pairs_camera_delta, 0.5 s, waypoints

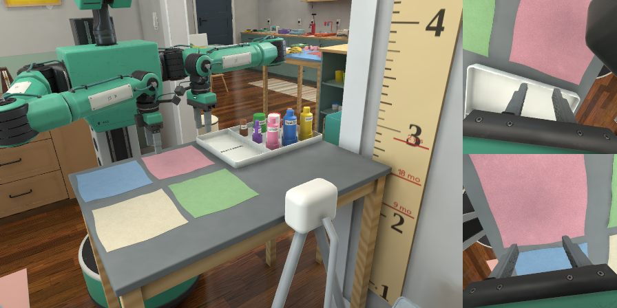R -254 -27 1097, 4 91 41, 50 34 -80, 76. L -97 -94 1150, 4 92 39, -64 -28 72, 44. Base. Camera 489, -5 -91 -41

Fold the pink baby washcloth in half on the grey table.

R: position x=+0 y=+30 z=+10 rotation rx=+0.1 ry=-0.3 rz=-0.1 grip=-24 | L: position x=-34 y=+55 z=+13 rotation rx=+1.1 ry=+8.0 rz=+3.2 | base forward=+0 left=+0 turn_left=+0.0
